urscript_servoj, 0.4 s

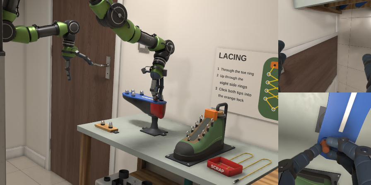R joints -12 41 33 -16 -108 -26, 609 -137 968, 2 2 -100, 80 60 3, 5, tips 0 -12 144, 12 11 146, -12 9 146. L joints 9 -24 126 0 -110 0, 362 263 1036, 53 8 -85, -84 -13 -53, 126, tips 0 75 145, 12 -74 147, -12 -74 147. Torso joints 845. Base. Camera -212 -1488 1287, 47 86 -19, 88 -46 6
servoj([-0.2054, 0.7096, 0.5764, -0.2761, -1.8919, -0.4473]) # right
rq_move(246) # right
set_thumb([0.000, -0.012, 0.144]) # right
set_index([0.012, 0.011, 0.146]) # right
set_middle([-0.012, 0.009, 0.146]) # right
servoj([0.1522, -0.4202, 2.2019, 0.0015, -1.9175, -0.0015]) # left
rq_move(0) # left
set_thumb([0.000, 0.075, 0.145]) # left
set_index([0.012, -0.074, 0.147]) # left
set_middle([-0.012, -0.074, 0.147]) # left
set_torso([0.845])
set_base([0.000, 0.000, 0.0000])

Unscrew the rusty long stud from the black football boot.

servoj([-0.2824, 0.4845, 0.9622, -0.6705, -1.6010, -1.3323]) # right
rq_move(255) # right
set_thumb([0.000, -0.003, 0.141]) # right
set_index([0.012, 0.004, 0.143]) # right
set_middle([-0.012, 0.003, 0.143]) # right
servoj([0.1533, -0.4222, 2.2038, 0.0017, -1.9166, -0.0026]) # left
set_base([0.000, 0.000, 0.0002])
